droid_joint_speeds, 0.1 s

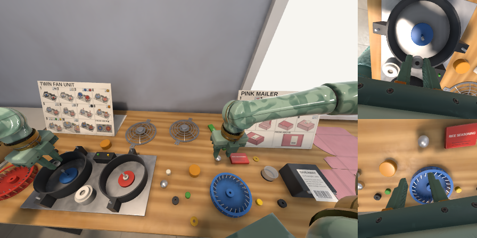R joints 111 67 -123 132 105 -84 103, 349 -283 941, 0 1 -100, -24 -97 -1, 41. L joints 92 52 -95 87 118 -97 -48, 523 325 946, -1 -1 -100, 92 -39 0, 21. Torso joints 343. Base. Camera 143 -28 1385, 70 -25 -67, -34 -94 0

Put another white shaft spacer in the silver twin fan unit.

[0.00, 0.00, 0.00, 0.00, 0.00, 0.00, 0.00, 0.63, -0.37, -0.16, 0.07, -0.49, -0.27, 0.35, -0.44, 1.00, 0.000, 0.000, 0.000, 0.00]
